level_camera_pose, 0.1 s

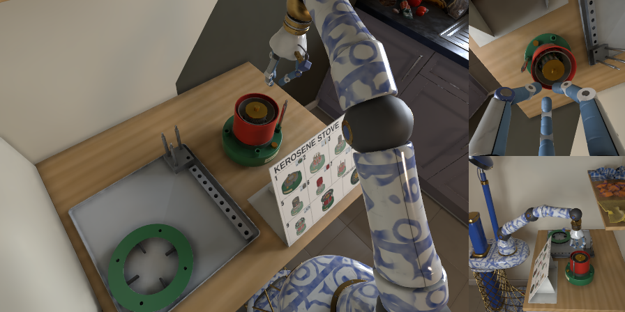R 140 480 566, -11 99 0, -96 -11 24, 21, tips 0 -18 146, 16 9 146, -16 9 146. Base. Camera 1636, 4 84 54, 100 -5 0
R535620392489599500404489524021t500500500i500500500m500500500 B500500500

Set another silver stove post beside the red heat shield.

R525620390485599499409486539021
